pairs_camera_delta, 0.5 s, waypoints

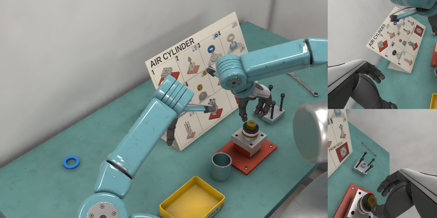R 252 17 1269, 0 76 65, 90 -29 34, 31, tips 15 24 124, 24 70 125, 7 70 125. L 4 52 1117, 0 75 66, 27 64 -72, 63, tips 15 -8 125, 21 -86 126, 4 -86 126. Base. Camera 1005, 0 -75 -66

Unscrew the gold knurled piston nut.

R: position x=+5 y=+21 z=+25 rotation rx=+0.0 ry=+4.9 rz=+4.3 grip=-3 thumb thumb_x=+0 thumb_y=+3 thumb_z=+0 index index_x=+0 index_y=-3 index_z=+0 middle middle_x=+0 middle_y=-2 middle_z=+0 | L: position x=+0 y=+0 z=+0 grip=+1 thumb thumb_x=+0 thumb_y=+0 thumb_z=+0 index index_x=+0 index_y=+0 index_z=+0 middle middle_x=+0 middle_y=+1 middle_z=-1 | base forward=+0 left=+0 turn_left=+0.0
